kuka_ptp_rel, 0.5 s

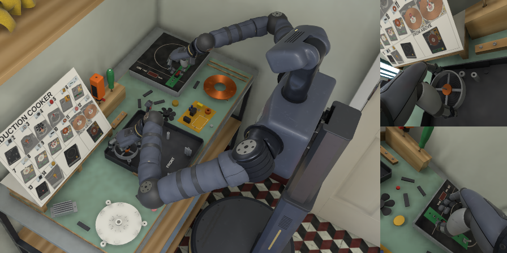R joints 71 57 -84 108 48 -59 54, 567 -233 962, 0 0 -100, 99 13 0, 24, tips 15 27 125, 23 67 125, 7 67 126, -10 40 66, -22 39 59. L joints 54 34 -76 99 23 -90 94, 562 169 876, 0 0 -100, -86 -52 0, 89, tips 15 3 124, 24 -102 125, 6 -101 125, -10 -42 56, -22 -42 51. Torso joints 756. Base. Camera -16 934 2253, 24 -57 -79, -87 -48 8

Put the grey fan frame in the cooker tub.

R: GRIP(24.0)
L: PTP_REL {A1 -0.39, A2 -0.39, A3 -0.47, A4 -1.43, A5 -0.44, A6 0.94, A7 -0.76}
L: GRIP(74.4)
